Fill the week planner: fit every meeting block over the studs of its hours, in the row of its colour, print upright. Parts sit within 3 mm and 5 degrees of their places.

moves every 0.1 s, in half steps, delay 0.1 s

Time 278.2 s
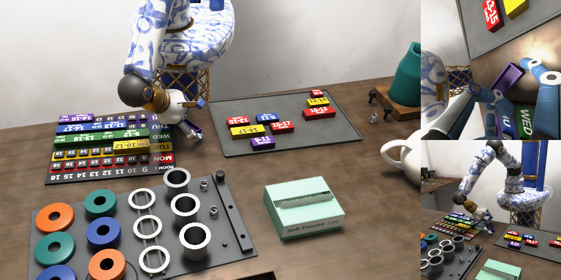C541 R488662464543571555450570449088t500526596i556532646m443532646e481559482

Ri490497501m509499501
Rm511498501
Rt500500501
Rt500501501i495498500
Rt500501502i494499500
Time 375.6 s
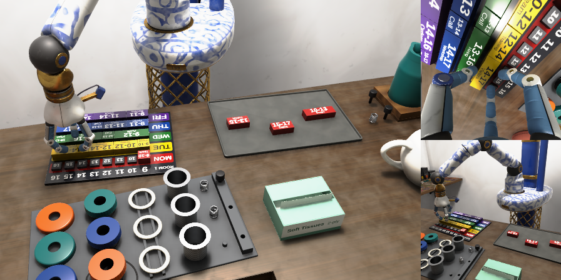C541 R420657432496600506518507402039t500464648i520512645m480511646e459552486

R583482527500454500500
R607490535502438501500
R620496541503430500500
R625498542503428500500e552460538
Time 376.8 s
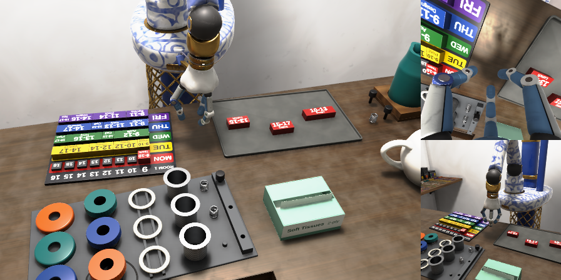C541 R493654454492600498599508507039t500464648i520512646m480511646e487530507

R625500542501428498500e542502518
R626500543500426500500
R626500543500426500500
R626500540500428500500
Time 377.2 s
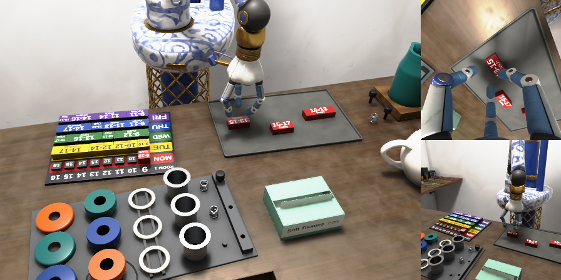C541 R525654463494600494575509566039t500464648i520512646m480511646e496531511

R625500542500428500500
R626502543501428498500
R625506542501428498500
R619514539500430500500
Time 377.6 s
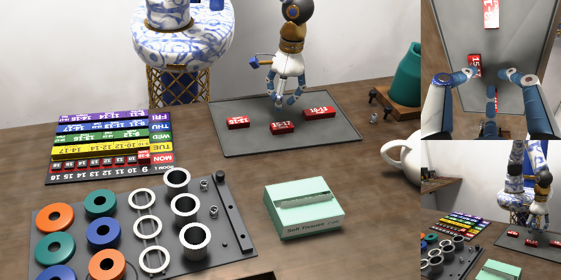C541 R550654471497600492535509593039t500464648i520512646m480511646e506535511

R607520535498438499500
R583522527500452497500
R559522518500464497500e534532499
R533518510498480499500
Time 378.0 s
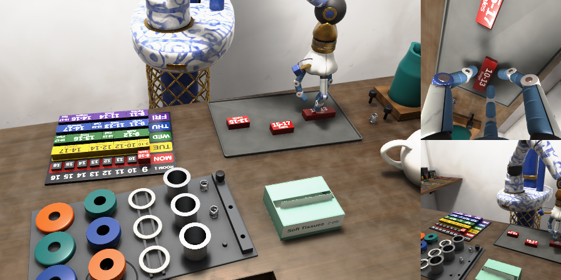C541 R574658478500600491488509599039t500464648i520512646m480511646e516545509

R514514505498492499500
R503508500
hold
R500500500
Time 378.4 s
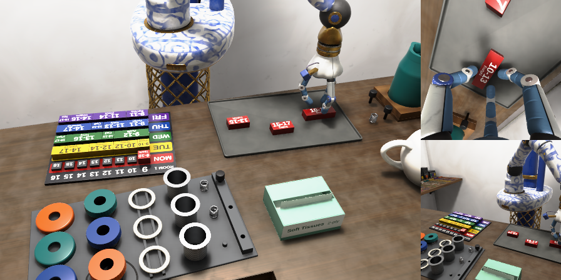C541 R579661479501600491478509597039t500464648i520512646m480511646e520548509

hold
hold
R498500499
hold
R500500500
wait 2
R500506500
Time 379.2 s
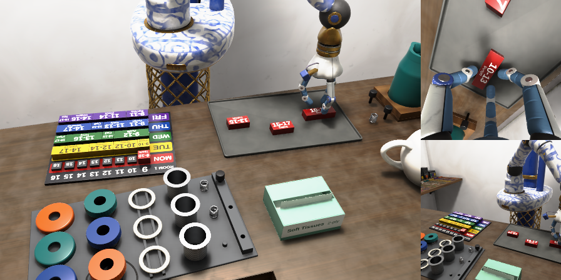C541 R579661479502600491479509597039t500464648i520512646m480511646e520548509

R500514500
R502518501
R499516502
R499512502
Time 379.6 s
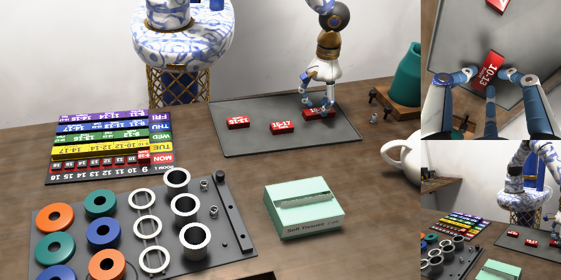C541 R579664479502600491478509597039t500464648i520512646m480511646e521549509

R500508500
hold
hold
hold
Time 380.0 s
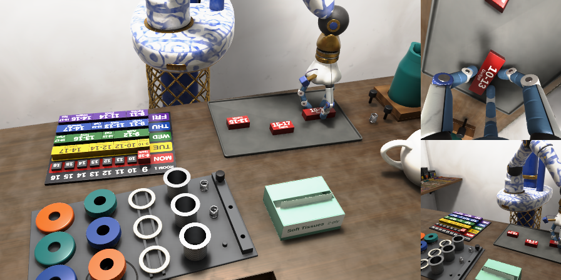C541 R579666479502600491479509597039t500464648i520512646m480511646e521550508

Rt500504499i497498500m504498500
hold
hold
Rt500502499
Rt500504499i498499501m502498500
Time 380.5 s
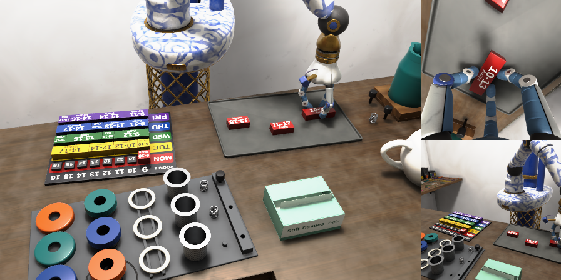C541 R579666479502600491479509597033t500466647i518510646m483510647e521550508

Rt500505498i497498501
Rt500505498i496497500m503497499
Rt500505498i496497499
Ri497496497m503496498
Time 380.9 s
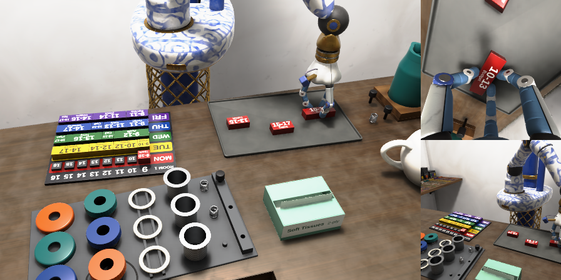C541 R579666479502600491479509597031t500468646i516510648m483510647e521550508

Rt500505499i498496497m502496498
Ri500497498
hold
hold
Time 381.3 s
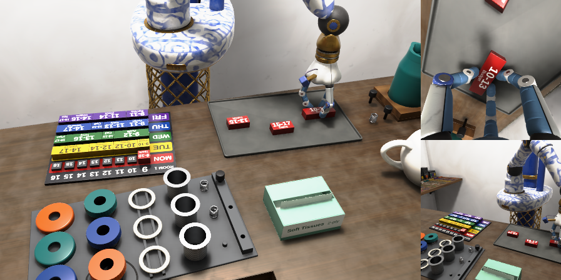C541 R579666479502600491479509597030t500468646i516510646m484510646e521550508

R500488500
R498474499
R492462497502504501500
R482456494502512501500
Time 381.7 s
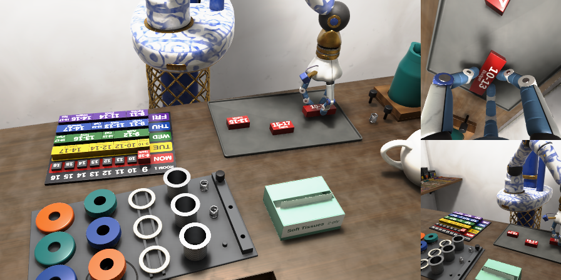C541 R579663479502600491479510597030t500468646i516510646m484510646e520549509

R452454480500534500500
R419458464502558501500
R391470451503574500500
R379482444503586500500
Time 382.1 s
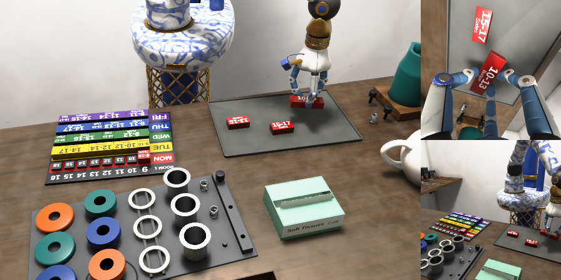C541 R565653474499600492512508599030t500468646i516510646m484510646e513541510

R373488442503590500500
R372494443502590501500
R372498443502590501500
R372498443503590500500e465490490
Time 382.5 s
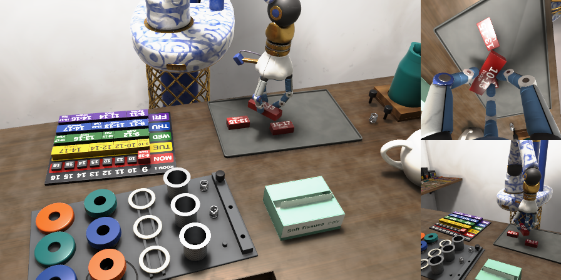C541 R537651462495600495572507569030t500468646i516510646m484510646e501534510

R370498442503590500500
R373498442500590500500
R372500443500590500500
R372500443500588500500
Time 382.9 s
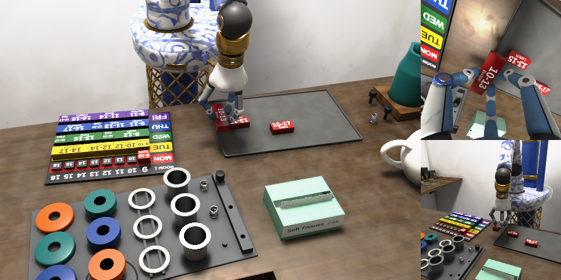C541 R508651450495600500600505505030t500468646i516510646m484510646e492532507

R372500443500588500500
R371500445498590499500
R371504445497590500500
R373508444497588500500
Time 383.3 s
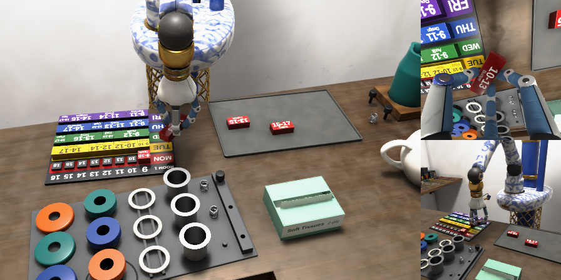C541 R479651438498600502580503440030t500468646i516510646m484510646e483535500

R381516448498584499500
R388522451498576499500
R413524462497560500500e478544463
R440524473498542503500e488536473
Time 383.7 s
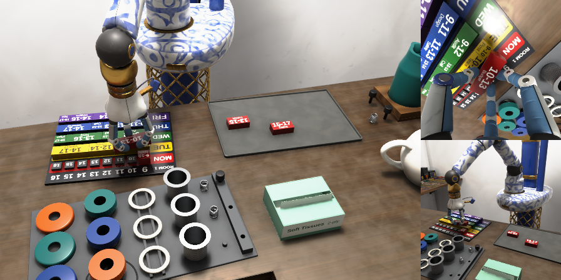C541 R455654429500600503536503407030t500468646i516510646m484510646e474544490

R465518486499524502500e489522484
R485514493497510500500
hold
R502502501
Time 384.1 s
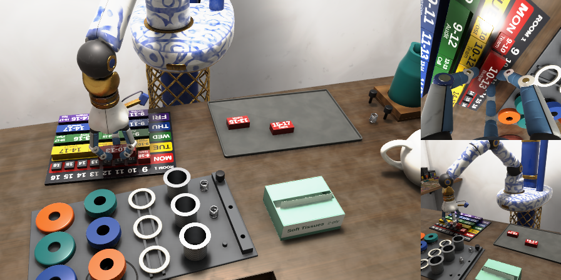C541 R446659425500600502514502401030t500468646i516510646m484510646e471550486

R500502500500500500500
hold
hold
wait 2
R502506501505500504500
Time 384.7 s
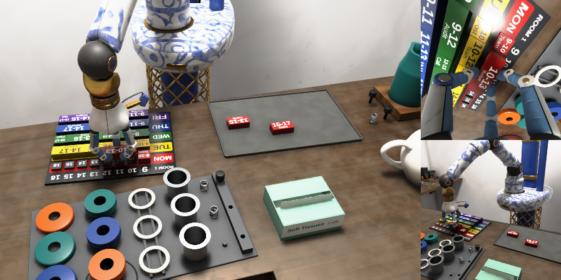C541 R446659425500600502514502401030t500468646i516510646m484510646e471550486

R503514500509500505500
R504516498508500503500
R503514500
R502510501
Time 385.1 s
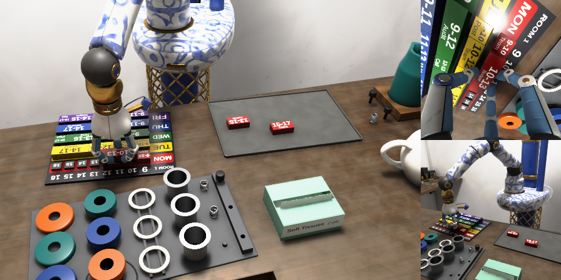C541 R446661425498600506514506401030t500468646i516510646m484510646e473554484

R500506500
R499504502
R499502502
R500502500
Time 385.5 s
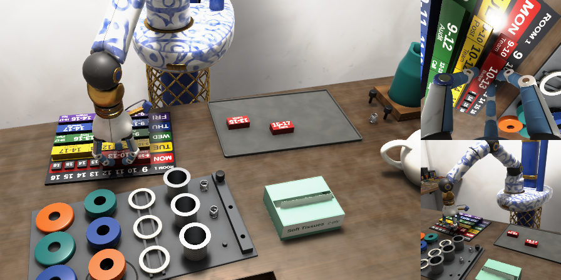C541 R447663425497600506514507401030t500468646i516510646m484510646e473555483

hold
hold
hold
Rt500497500i506503500m494503500
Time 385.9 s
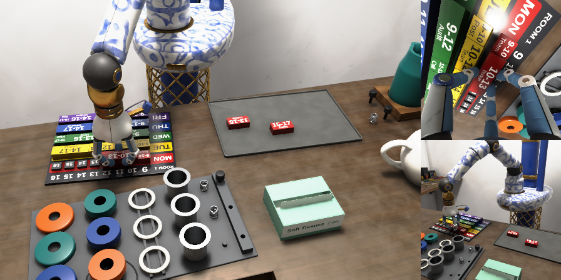C541 R447664425497600506514507401030t500468646i516510646m484509646e473555483

Rt500495500i506504499m494504499
Rt500494500i506503499m494503499
Rt500494500m497502500
Rt500494501i499500501m501500501
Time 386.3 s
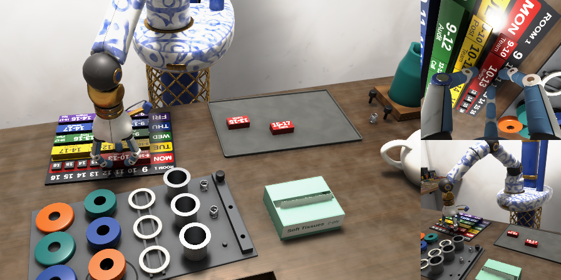C541 R447664425497600506514507401040t500466646i522513645m479513645e473555483

Ri498499501m502499501
Rt500496502
Rt500498503i498499500m502499500
Rt500499503m501499500
Rt500500502
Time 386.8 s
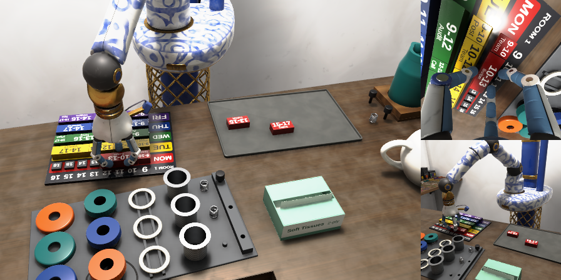C541 R447663425497600507514507401038t500465647i520512646m480512646e473555483

hold
Rt500498499
R499498502t500496497
R500488500t500494496
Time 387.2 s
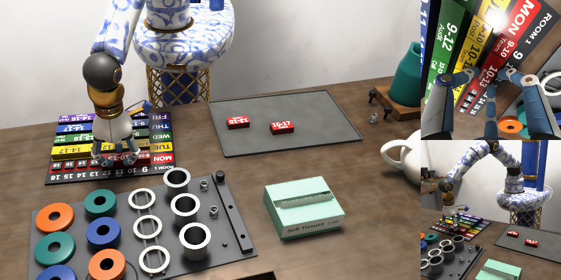C541 R447663425497600507514507401036t500468648i519512646m481511646e473555483

R500474500
R506462502t500499500
R514458508t500501502
R541468522t500502502
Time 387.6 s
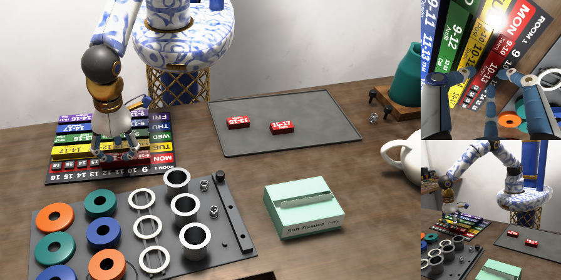C541 R447658425497600506514507401039t500462644i519512646m481511646e473552485

R570482534
R591492546502498501500t500501501
R602498554503496500500
R607498558
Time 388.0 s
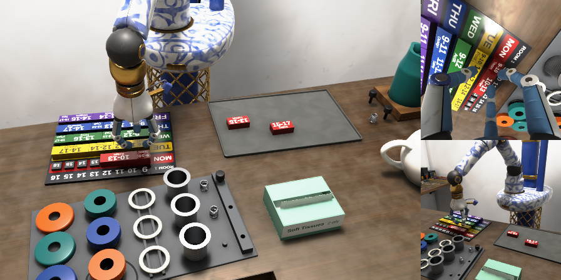C541 R461654432497600506515507401038t500464646i519512646m481511646e481544492

R608498556501498498500
R607500555501496498500e553480539
R607500555
R607502555503498500500
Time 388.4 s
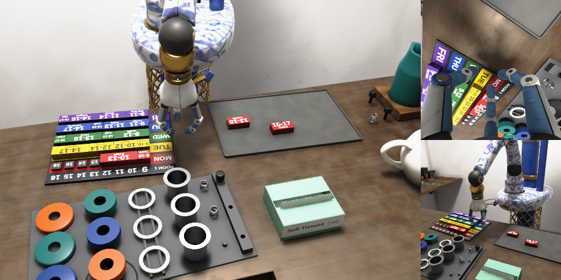C541 R486654444498600507517507402038t500464647i519512646m481511646e493538501

R607506555504498498500
R601514553
R592518549501498498500
R572522538501496498500
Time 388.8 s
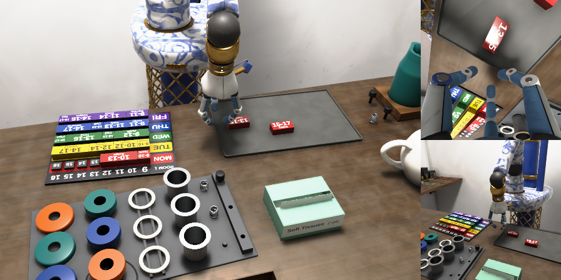C541 R510655456498600508518508402038t500464647i519512646m481511646e503536508

R550522527
R529518515
R512512507
R503508502
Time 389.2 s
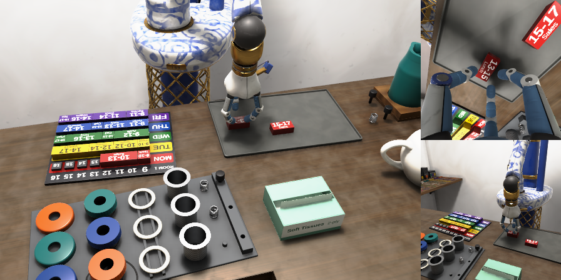C541 R522660462498600509520509402038t500464647i519512646m481511646e509538510

R500504500
hold
hold
hold
hold
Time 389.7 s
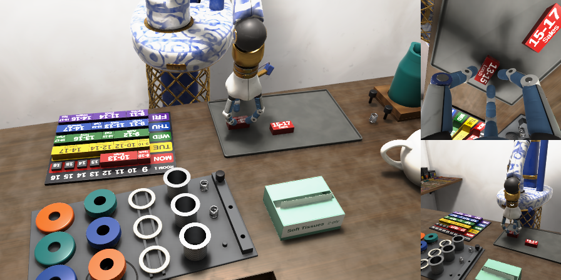C541 R522661462498600509520509402038t500464647i519512646m481511646e509539510

hold
R500508500
R500516500
R500516500
R500516500
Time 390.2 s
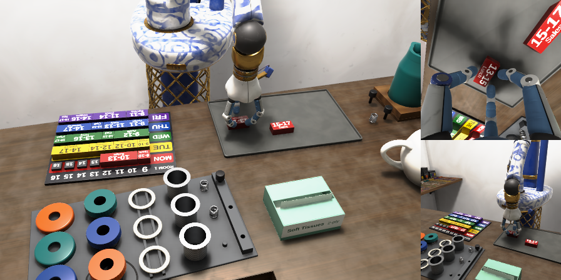C541 R522663462498600509520509402038t500464647i519512646m481511646e510540509

R500512500
R500508500
hold
R500502500
